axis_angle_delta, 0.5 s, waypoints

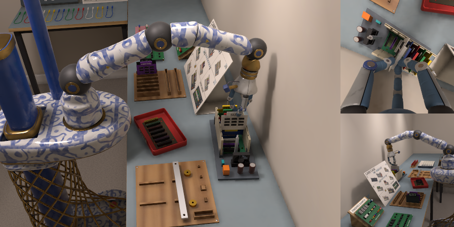R 640 -46 169, -16 -7 -98, 7 99 -8, 4, tips 0 -14 146, 7 6 145, -6 6 144. Base. Camera 320 -1063 1003, 5 78 -63, 100 -9 -3

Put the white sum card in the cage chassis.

position: -0.1 0.0 -1.8; gripper: 0.0; thumb: 0.0 1.0 -0.5; index: -0.7 -0.6 -0.4; middle: 0.7 -0.6 -0.4
